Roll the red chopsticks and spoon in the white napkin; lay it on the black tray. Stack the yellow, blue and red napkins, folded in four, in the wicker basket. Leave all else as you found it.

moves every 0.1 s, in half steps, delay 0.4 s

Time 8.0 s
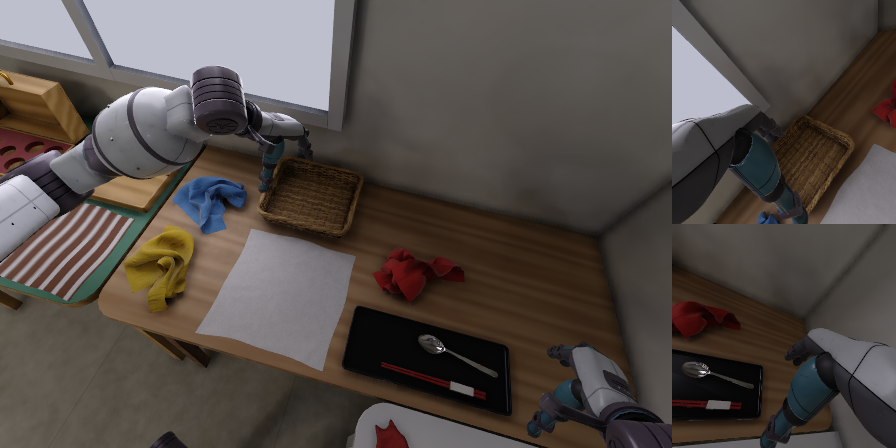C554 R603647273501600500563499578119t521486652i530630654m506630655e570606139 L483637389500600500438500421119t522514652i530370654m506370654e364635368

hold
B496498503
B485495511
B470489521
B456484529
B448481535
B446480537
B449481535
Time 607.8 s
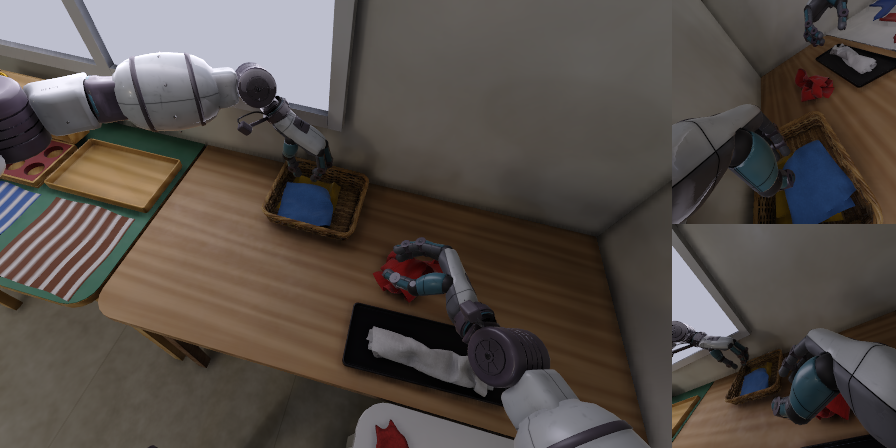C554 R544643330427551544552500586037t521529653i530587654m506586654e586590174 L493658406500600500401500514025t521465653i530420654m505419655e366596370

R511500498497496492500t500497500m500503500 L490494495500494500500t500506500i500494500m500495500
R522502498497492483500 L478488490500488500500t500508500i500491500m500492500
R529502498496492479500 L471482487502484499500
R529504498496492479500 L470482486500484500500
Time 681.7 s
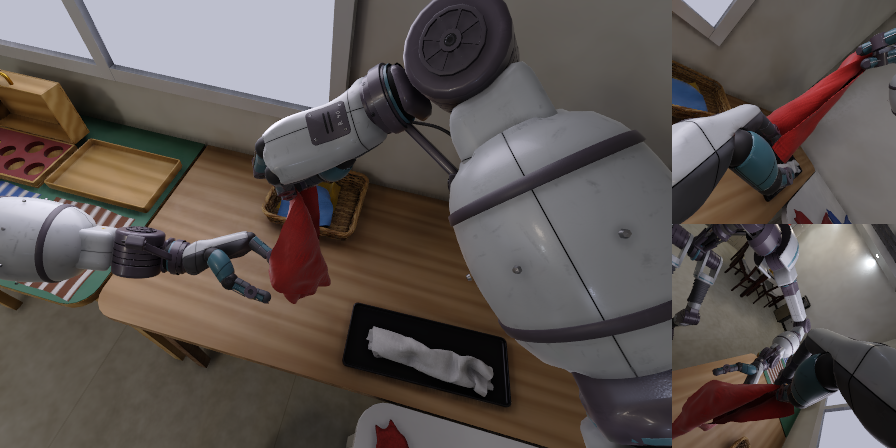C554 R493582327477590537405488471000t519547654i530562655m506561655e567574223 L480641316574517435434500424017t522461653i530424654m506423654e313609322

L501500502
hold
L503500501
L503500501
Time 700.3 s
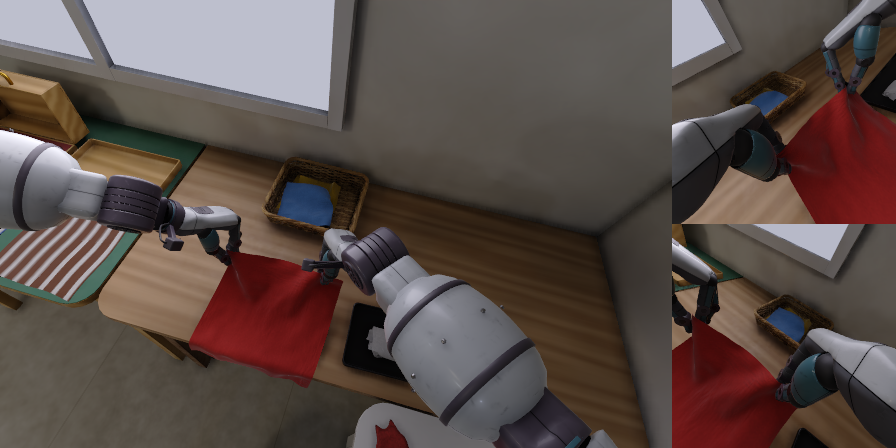C554 R508665336478597489501512599000t520547654i530564655m505560654e571586215 L452668348512597479438491422000t520449654i531437655m506439654e320574329

R507508526 L507504526e509498504
R506508529504500500500 L507508526502500499500e515500505
R509506530 L509506530504498500500e515498505
R509508530503500498500 L509506530
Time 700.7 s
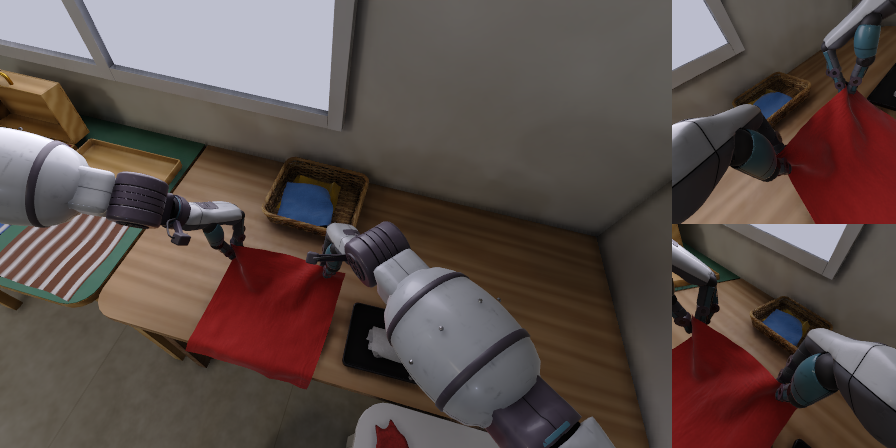C554 R510666341478597490501510599000t520547654i530564655m505560654e569587218 L453669353513597481438492422000t520449654i531437655m506439654e322575330

R509508530503502498500 L508506528503500498500
R508510528 L507508526503500498500
R507506526504500500500 L507506526
R507506526 L509504525504500500500
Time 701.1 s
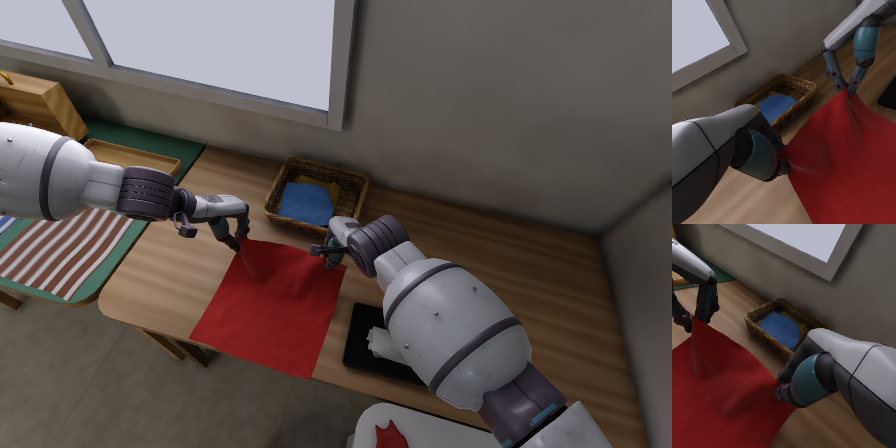C554 R511668347479597492501508600000t520547654i530564655m505560654e567588221 L455670359513598483439495421000t520449654i531437655m506439654e324575331

R507506524503500498500 L507504524
R507506524e492500517 L506504522503500498500
R506506522502500499500e493500516 L505506523e510500501
R505504520503500501500e495502510 L503506520502498499500
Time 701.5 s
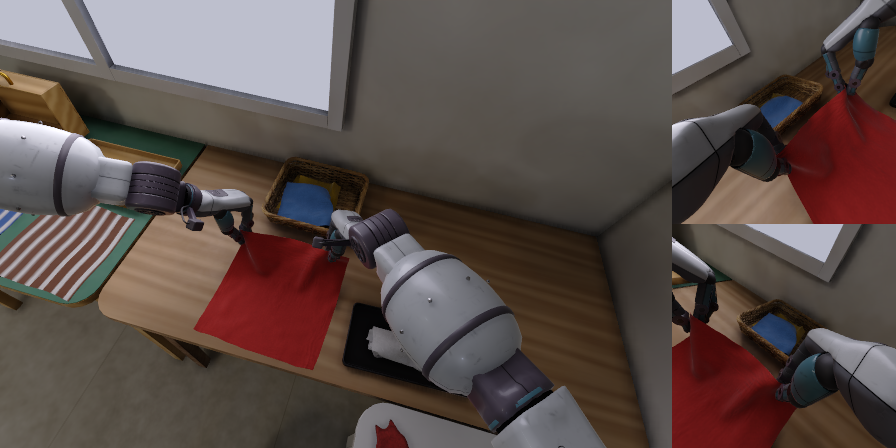C554 R513670353480598495502506600000t520547654i530564655m505560654e565590225 L456672364514598485438496421000t520449654i531437655m506439654e327576332

R503500512 L505500511
R502502503502500499500
L500498500
hold
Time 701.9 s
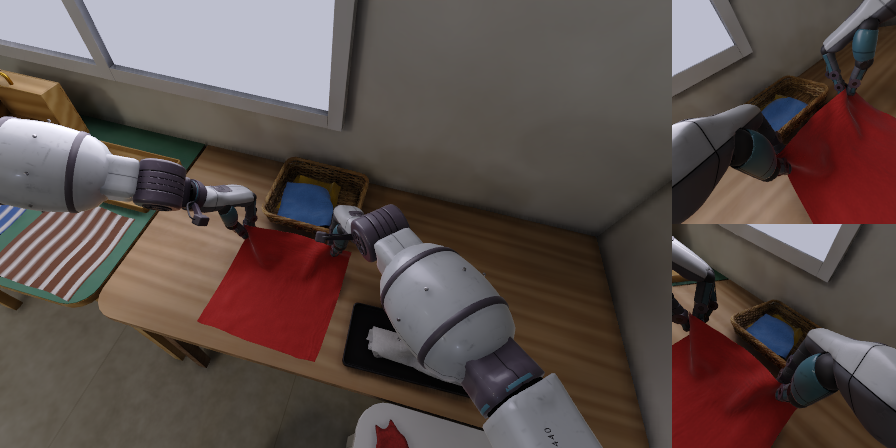C554 R514671358480598496502505600000t520547654i530563655m505560654e563591229 L458673369515598487438498421000t520449654i531437655m506439654e329577332

hold
R500500500
hold
R500496496 L498498497503500501500
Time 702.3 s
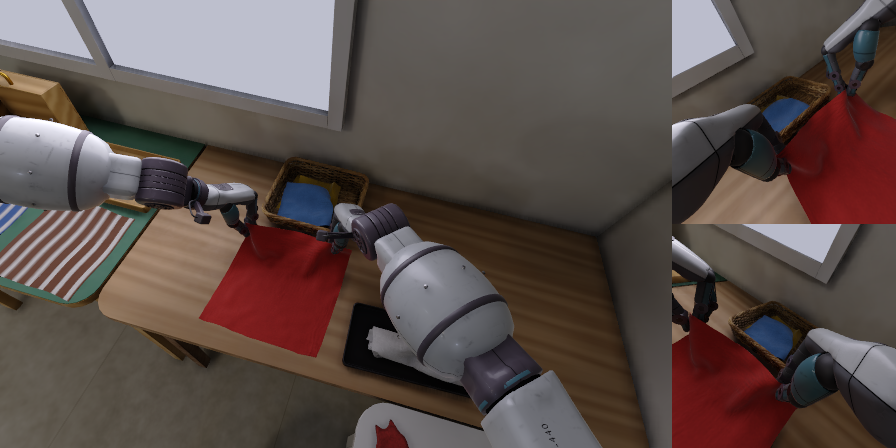C554 R515671359481598497502503600000t520547654i530563655m505560654e563591229 L458673370515598487439499421000t520449654i531437655m506439654e330577333

R496490486504500500500 L496494490506500499500
R493484481508502498500 L495490484508500498500
R491482477508502498500 L493488481508502498500
R489484479506500499500 L491490482508502498500
R491488477506500499500 L492492484506500499500
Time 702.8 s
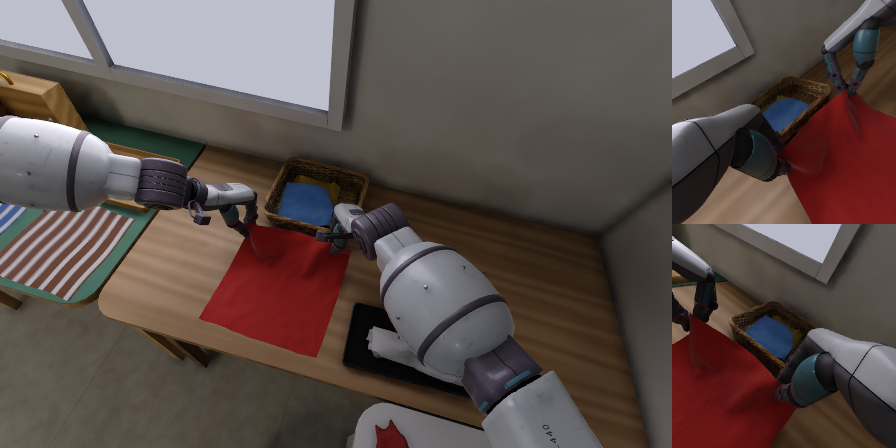C554 R515671358481598497502503600000t520547654i530563655m505560654e563591229 L458672370515598488439500421000t520449654i531437655m506439654e329577333

R491488477508500498500 L491494482506500499500
R491488475508500498500 L493492481509500499500
R490490473508502498500e511496477 L492494479511500498500
R489490474508502498500 L494494478510500496500
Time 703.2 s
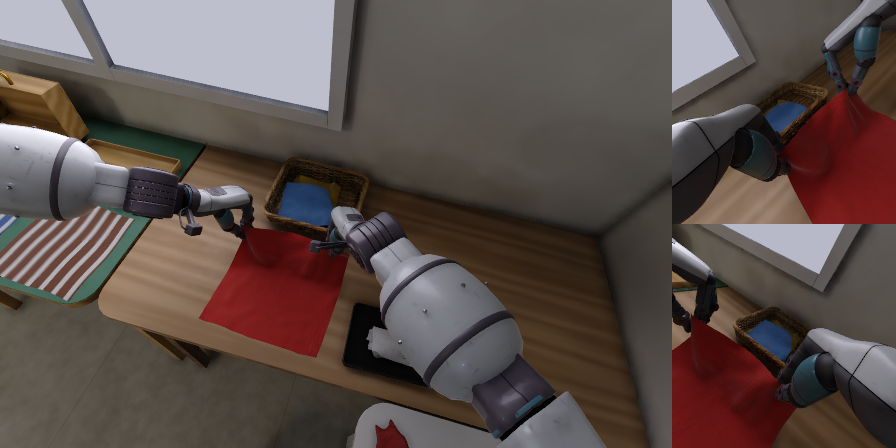C554 R513667354482598503502498600000t520547654i530563655m505560654e566590224 L456670366516598494438505421000t520449654i531437655m506439654e325578331

R489494474508500498500 L489498479508500498500
R488498472509500499500 L491500477508500498500e484506493
R488500470511500498500 L491500477511500498500
R489500467511502498500 L490500476512500497500
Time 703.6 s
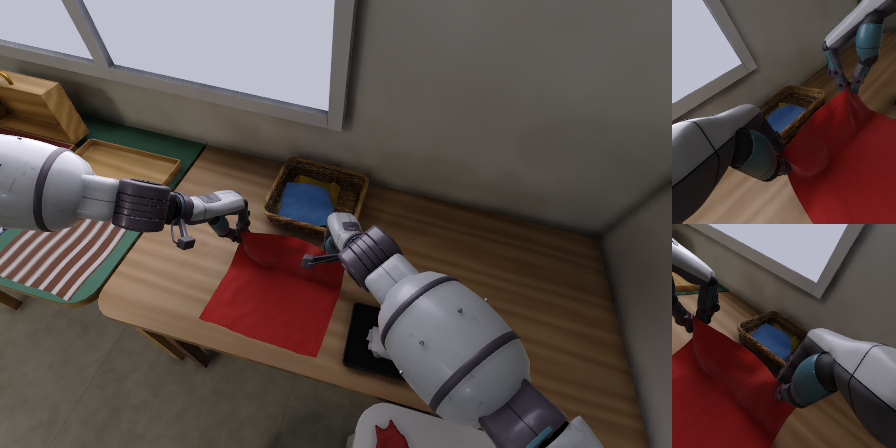C554 R511665349485598509503491600000t520547654i530563655m505560654e569590218 L455669363517598500439511422000t520449654i531437655m506439654e321580330

R486502466510502496500 L489500471512502497500
R486500466511502495500 L488500472512502497500
R486500466512500497500 L488500472512500497500
R487502463512500497500t502512496e508520464 L488502472512500497500
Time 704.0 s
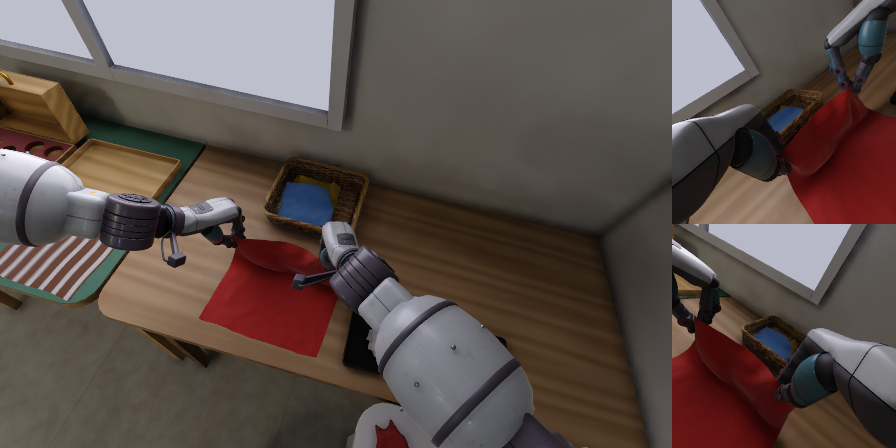C554 R509664343486598516503484599000t520547654i530563655m505560654e571592212 L453669358519598507439518423000t520449654i531437655m506439654e318582328

R485502465512502497500 L489502471511500495500e486510492
R486500466512502497500t502511497 L489502471511500495500e489510493
R486504466511502498500 L489502474512500497500e486514492
R487508468510500496500 L489506474511502498500
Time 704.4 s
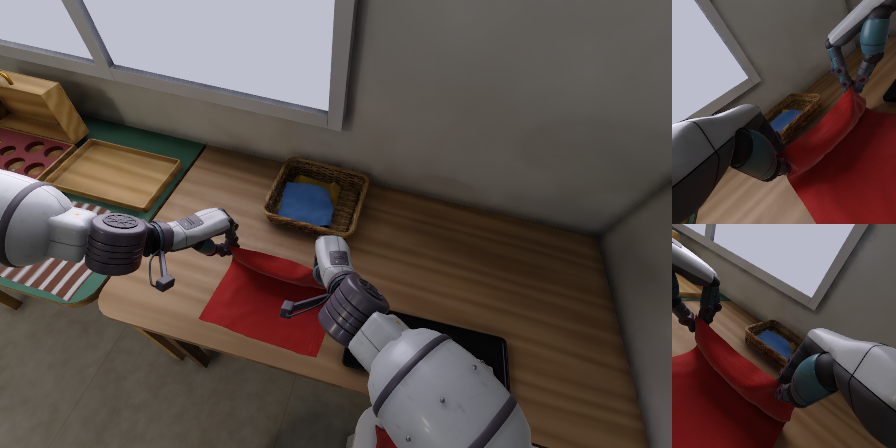C554 R506664336489596524504476597000t520547654i530563655m505560654e574597204 L450668352521596516439526425000t520449654i531437655m506439654e314586326

R486512469510500496500t502512496 L490510476511500498500
R487518468511502498500t502511497 L490516473511500498500
R488520470511502498500 L491516475511500498500
R488522470510500496500t502512496 L491516477510502496500
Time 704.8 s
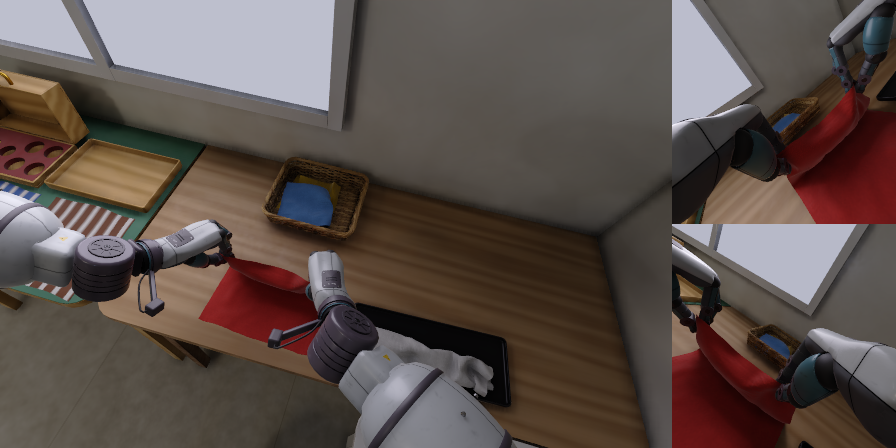C554 R503665329492594532505468595000t520547654i530563655m505560654e575602197 L448669347523594524439534428000t520449654i531437655m506439654e311588324

R489524471510500496500t502511497 L489520479510500496500
R488524472511502498500 L491520477510500496500
R489522474511502498500e496530474 L492518479511500498500
R489522474510500496500t502512496 L492518479511500498500e502516499
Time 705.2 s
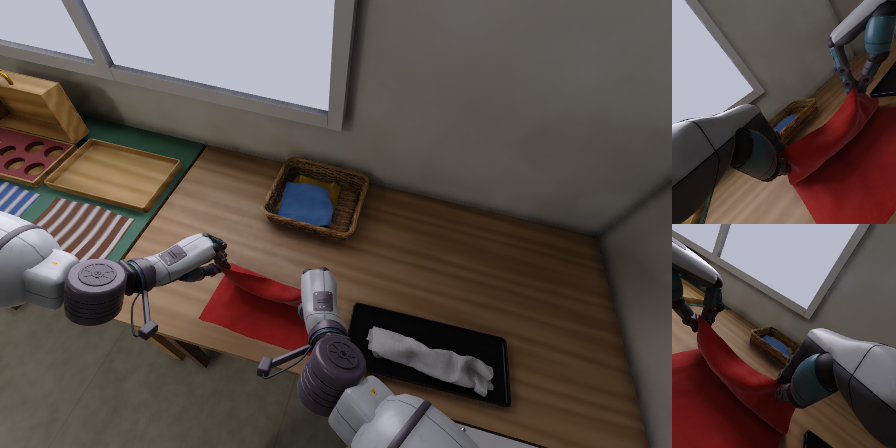C554 R501668323494592539505461592000t520547654i530563655m505560654e575609190 L446671342525592531440540431000t520449654i531437655m506439654e309593323

R493520476508500498500t502511497 L492516479508500498500
R491520477508502498500 L493516481508500498500
R491520477508502498500 L491516482508500498500
R491518477508500498500t502512496 L494516483508500498500
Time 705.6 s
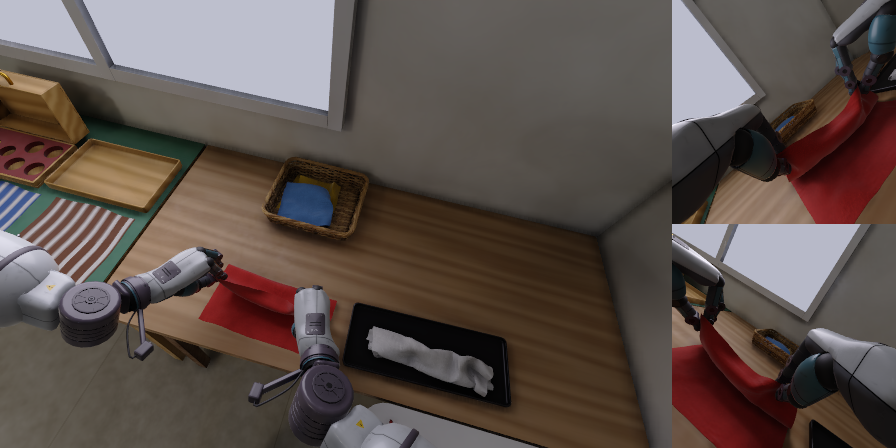C554 R498672317496589546504454589000t520547654i530563655m505560654e574616184 L444675338526589538440546434000t520449654i531437655m506439654e308598322

R492518479506500499500t502511497 L493514485508500498500
R490518480506502499500 L494514483506502499500
R491518482506502499500 L493514485506500499500
R493518481508500498500 L493514485506500499500
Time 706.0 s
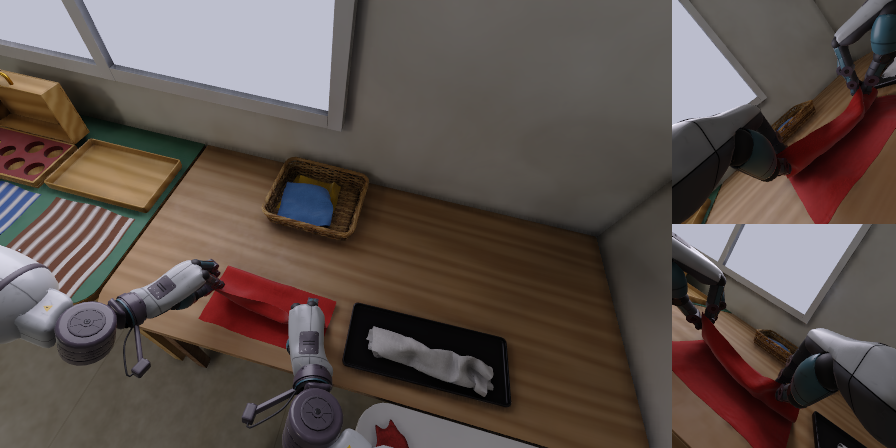C554 R496677313499586551504449586000t520547654i530563655m505560654e573621179 L443678334528586543441551437000t520449654i531437655m506439654e308602321

R493518481508500498500 L493514485506500499500
R493518481506500499500e494516483 L494514487506500499500
R494514487504500500500e496510490 L495512489506500499500
Re498504497 Le507502503
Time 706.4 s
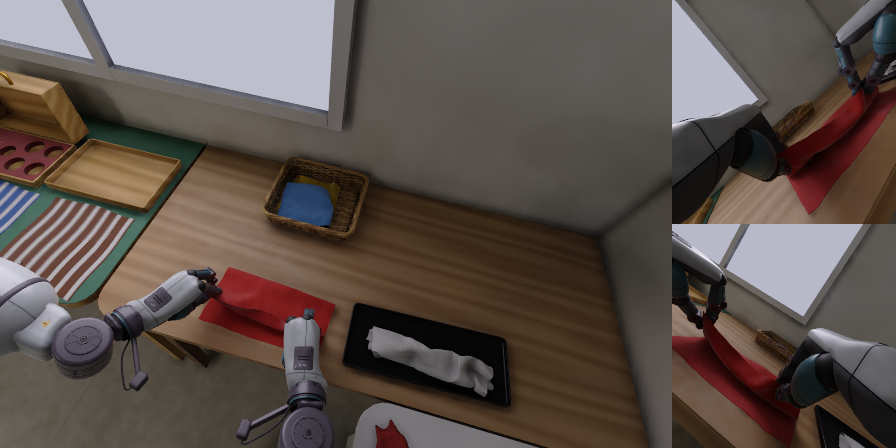C554 R495680309500584555504445584000t520547654i530563655m505560654e571626175 L441681331529583547441554440000t520449654i531437655m506439654e307605320

hold
hold
hold
hold
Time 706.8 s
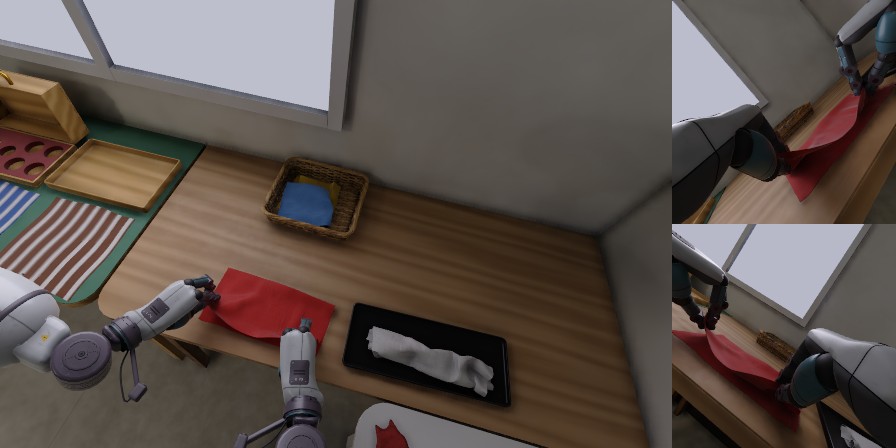C554 R493683306501581558503442581000t520547654i530563655m505560654e570629171 L440684328530581551442558443000t520449654i531437655m506439654e308609319

hold
Lt503484494m500503498
Rt501506498i500498499m500504500 Lt503491496i499505498m499498499
R500502500t501497499i500511502m500512501 L500502500t502504499i500491501m499490501
Rt501491499i500514500m500515500 Lt502512500i499485500m500487501
Rt501489499i499516500m500515500 Lt503513500i499482500m500485501
Rt500492500i500509499 Li499484499m500490500
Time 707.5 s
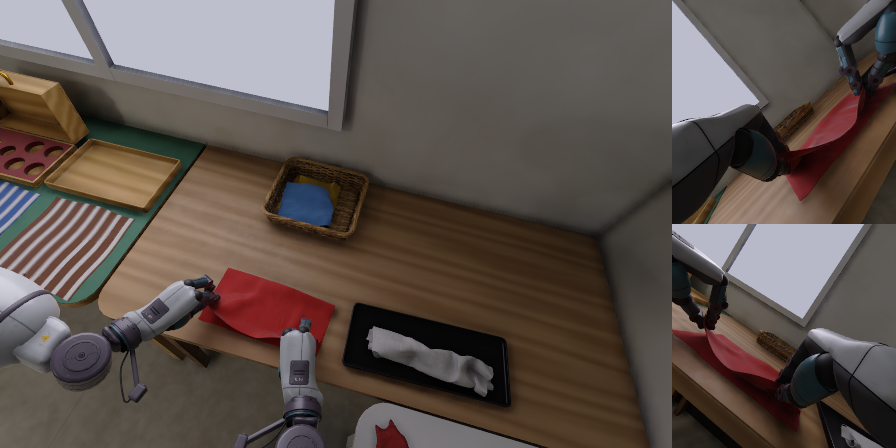C554 R493683306501581558503442581000t520547654i530563655m505560654e570629171 L440684328530581551442558443000t520449654i531438655m506439654e308608320

Ri500503499 Lt500505500i500494499
Lt500501500
hold
hold
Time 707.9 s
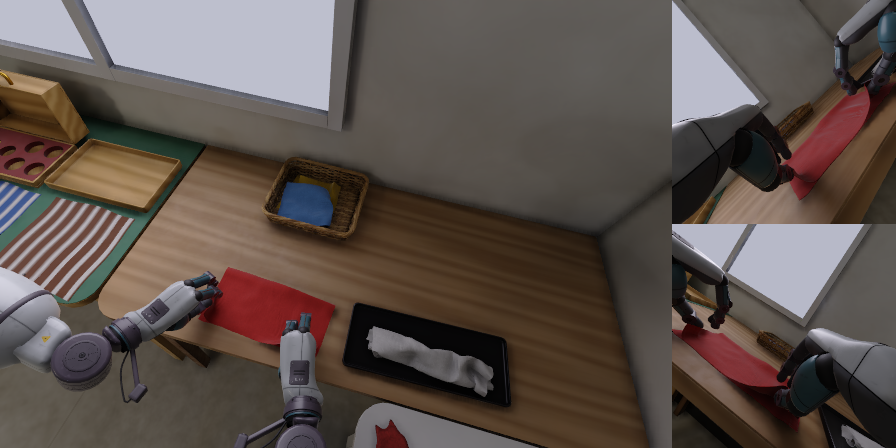C554 R493683306501581558503442581017t521539653i530578655m505576654e570629171 L440684328530581551442558443016t522461653i530424655m506425654e308609320

hold
R500502500 L500502500
hold
R500502500 L500502500
R500502500 L500502500
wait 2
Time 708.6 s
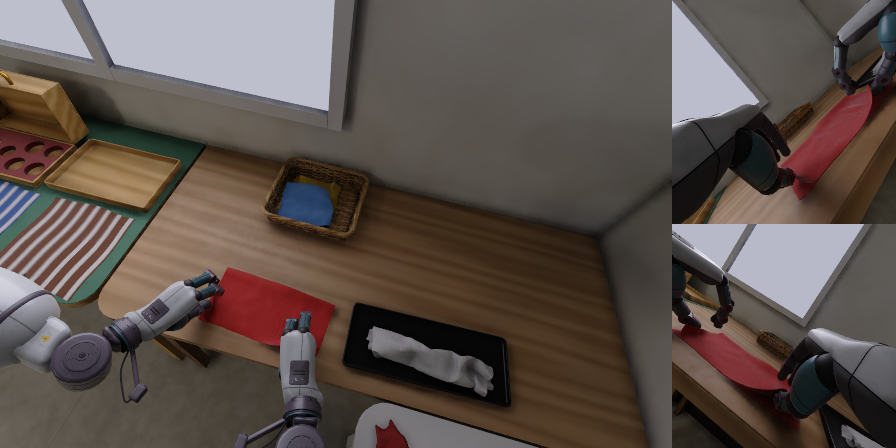C554 R493684306501581558503442581021t521537653i530578654m505579654e570629171 L440684328530581551442558443022t522463653i530421654m506421654e308609320

hold
R499500494 L499498494
R498498489 L496498486
R497496488 L493498481
R496496486 L491498482
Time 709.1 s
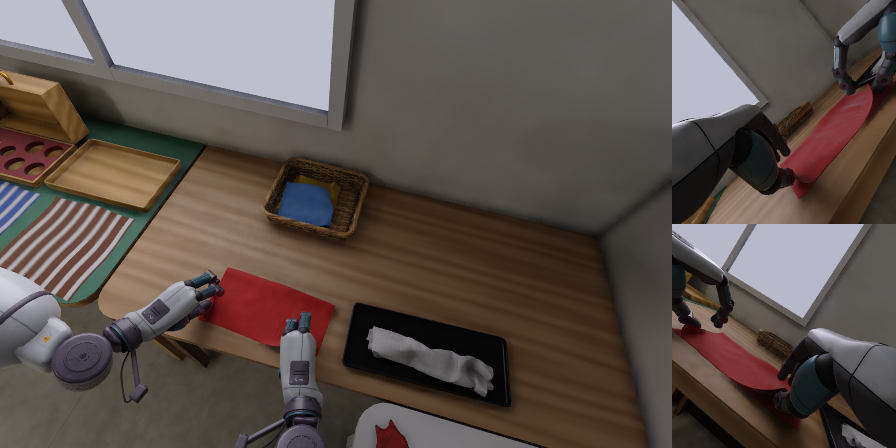C554 R493684306501581558503442581021t521537653i530578654m505579654e570630171 L440684328530581551442558443022t522463653i530421654m506421654e308609320

R496498486 L491496482
R496496486 L493496481
R495494484 L492496479
R497494483 L491496477e497498499
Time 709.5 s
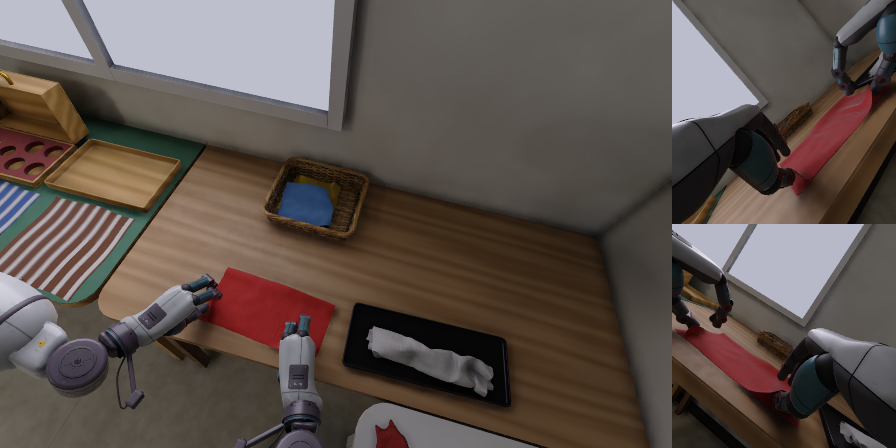C554 R493683304501581558503442581021t521537653i530578654m505579654e570629170 L439684326530581551442558443022t522463653i530421654m506421654e308609319

R497494480 L487494475
R499494479 L487494475
R500492481e503490489 L488494477
R501490486e505488492 L491494482
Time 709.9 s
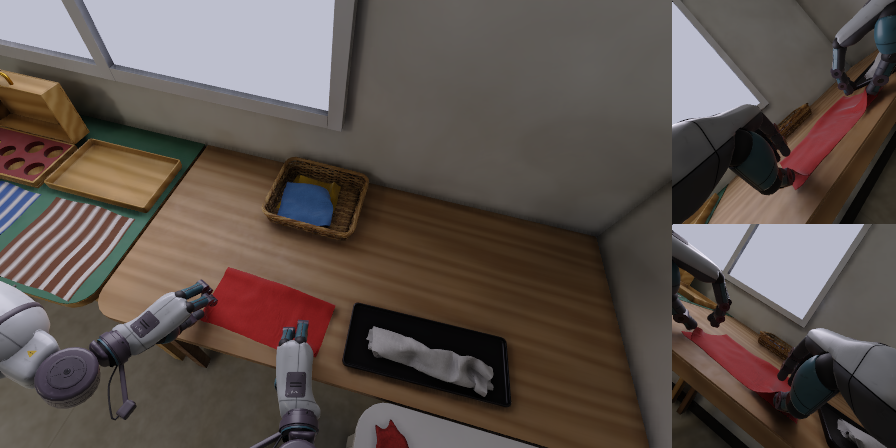C554 R492683300501581558503442581021t521537653i530578654m505579654e570629167 L437683321530581551442558443022t522463653i530421654m506421654e306610318

R501488490e505490492 L493492488
R504488491500500500500e504490491 L494490490
R506484491e504486491 L495486491
R506482491 L496486493
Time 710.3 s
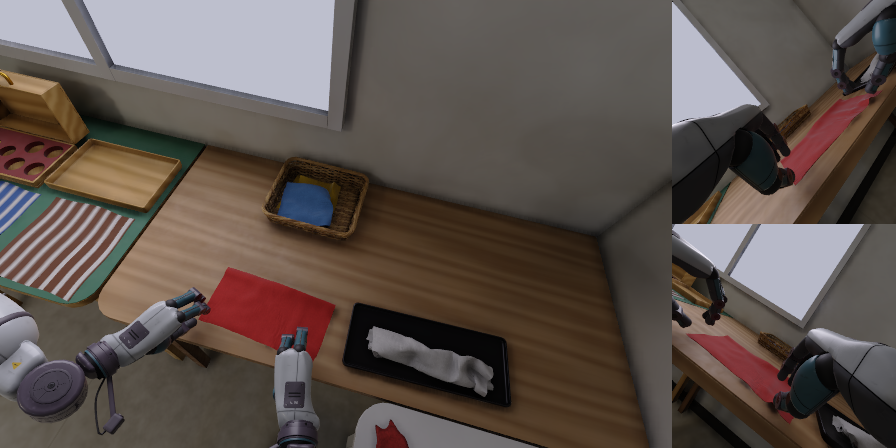C554 R492681296501581558503442581021t521537653i530578654m505579654e571628164 L435682316530581551442558443022t522463653i530421654m506421654e305610317

R505480492 L496484493
R506478494 L499484494
R509478495 L500484496
R509478495 L499488498
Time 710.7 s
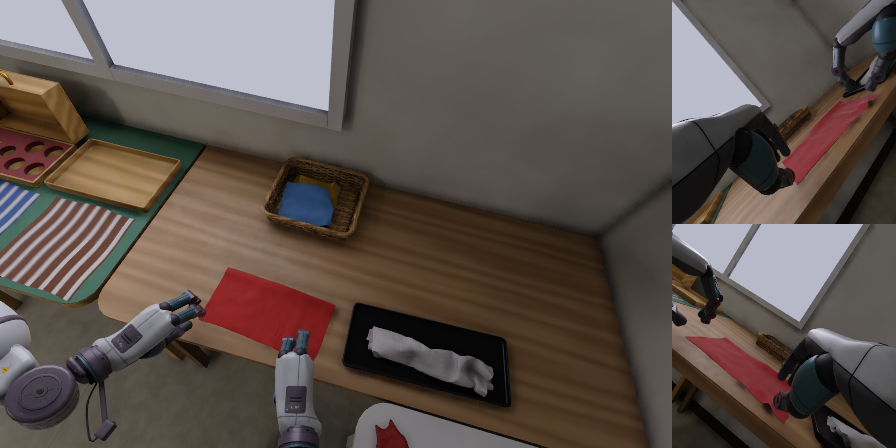C554 R493678294501581558503442581021t521537653i530578654m505579654e572625162 L434679314530581551442558443022t522463653i530421654m506421654e304610316

R509476495 L497492499
R507476496
R506484499
L501500502
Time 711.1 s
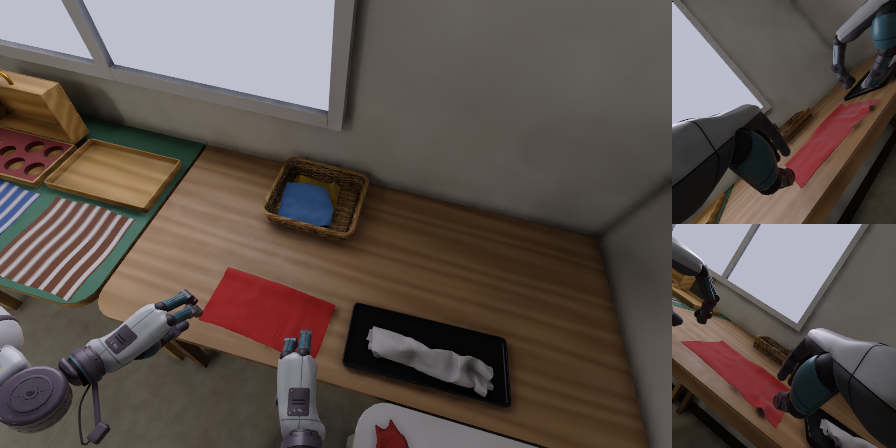C554 R494673293501581558503442581021t521537653i530578654m505579654e573622160 L433676313530581551442558443022t522463653i530421654m506421654e302609316

hold
hold
R509492499499502506500t500499500i500502500m500501500 L507496503499508503500t500501500i500499500m500498500
R520484497497502514500t500496500i500505500m500505500 L510492505497514507500t500505500i500495500m500494500
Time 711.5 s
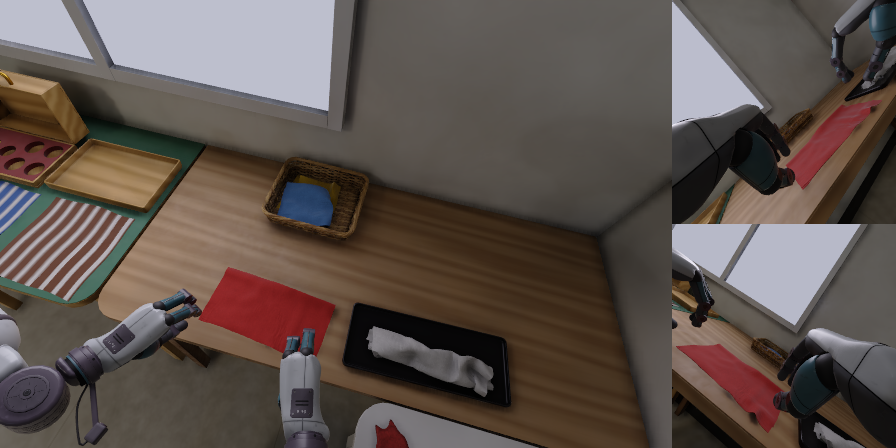C554 R495669292501581558503442581021t521537653i530578654m505579654e574619158 L433675313530581551442558443022t522463653i530421654m506421654e302608316

R524478497496502517500t500492500i500508500m500508500 L508490505t500508500i500492500m500491500
R522480498496502517500 Lt500511500i500489500m500490500
R514488501 Lt500511500i500489500m500490500
hold
